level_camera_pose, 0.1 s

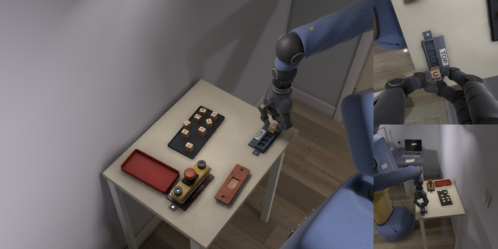R 275 1224 996, 0 100 1, -56 -1 83, 0, tips 0 -21 177, 15 17 179, -15 -14 154. Camera 1294, -2 77 63, 100 3 0
R569806499500600501444499583000t500500500i500500500m500500500

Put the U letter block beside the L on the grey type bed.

R569808499499600502444498583000t500507498i500495498m500499499
